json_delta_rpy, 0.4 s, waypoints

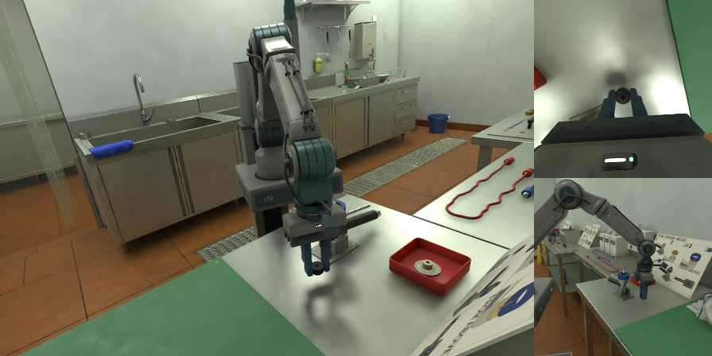R 627 -84 813, 0 -1 -100, 0 -100 1, 26. Base. Camera 1093 -266 1205, -91 20 -36, 26 96 -11

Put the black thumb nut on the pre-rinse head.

{"arm": {"position": {"x": -2.7, "y": 2.2, "z": 68.1}, "rotation": {"roll": 0.5, "pitch": 0.4, "yaw": 28.5}, "grip": 0.00}, "base": {"forward": 0.1, "left": 0.0, "turn_left": 0.0}}
